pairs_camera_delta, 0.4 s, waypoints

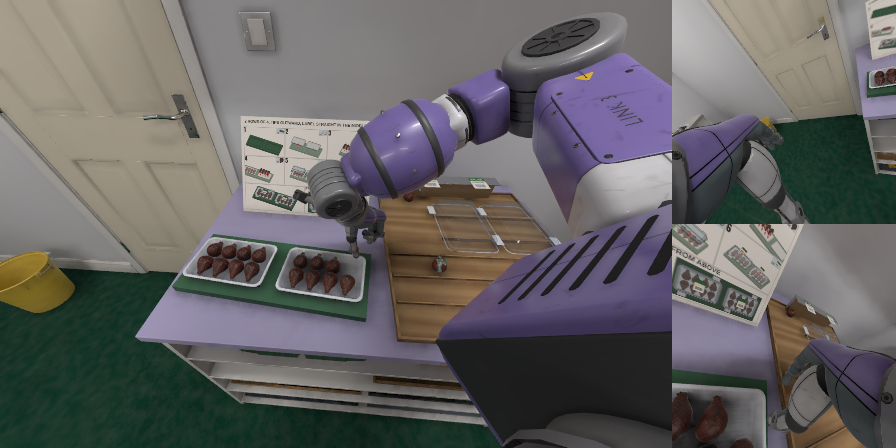R 63 50 538, 7 81 58, 64 -49 60, 26, tips 15 19 125, 15 75 126, 6 43 74, -10 40 66. L -531 222 12, 0 73 68, 57 56 -60, 96, tips 15 12 123, 21 -106 124, 4 -106 125, -13 -107 122. Base. Head -34 42. Camera 1284, 0 -74 -68

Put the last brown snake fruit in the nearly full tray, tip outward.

R: position x=+80 y=-18 z=+20 rotation rx=-4.5 ry=-10.6 rz=-23.6 thumb thumb_x=+0 thumb_y=+0 thumb_z=+0 index index_x=+0 index_y=+0 index_z=+0 middle middle_x=+0 middle_y=+0 middle_z=+0 ring ring_x=+0 ring_y=+0 ring_z=+0 | L: position x=+0 y=+0 z=+0 rotation rx=-0.1 ry=+0.0 rz=+0.0 | base forward=+0 left=+0 turn_left=+0.0 | head pan=+0.1 tilt=+0.0
